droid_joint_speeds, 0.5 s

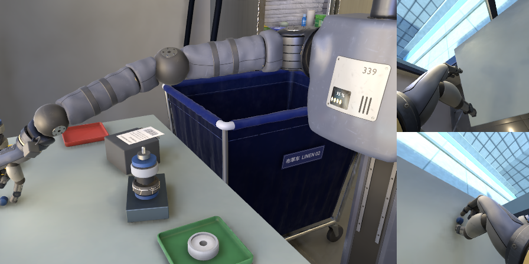R joints 85 25 -115 31 78 -34 45, 803 -384 18, 15 -6 -99, 92 -35 16, 15, tips 15 25 124, 16 67 126, 6 43 74, -10 40 66, -21 39 60. L joints 41 63 -5 122 67 -103 31, 466 363 229, 0 0 -100, -100 0 0, 96, tips 15 12 123, 21 -106 124, 4 -106 125, -13 -107 122, -28 -104 102. Torso joints 632. Base. Camera 764 430 465, -48 -79 -39, -85 52 -1

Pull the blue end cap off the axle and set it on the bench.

[0.00, 0.00, 0.00, 0.00, 0.00, 0.00, 0.00, 1.00, 0.000, 0.011, 0.000, 0.002, -0.016, 0.001, 0.000, 0.000, 0.000, 0.000, 0.000, 0.000, 0.000, 0.000, 0.000, 0.00, 0.00, 0.00, 0.00, 0.00, 0.00, 0.00, 0.00, 0.000, 0.000, 0.000, 0.000, 0.000, 0.000, 0.000, 0.000, 0.000, 0.000, 0.000, 0.000, 0.000, 0.000, 0.000, 0.000, 0.000, 0.000, 0.000]
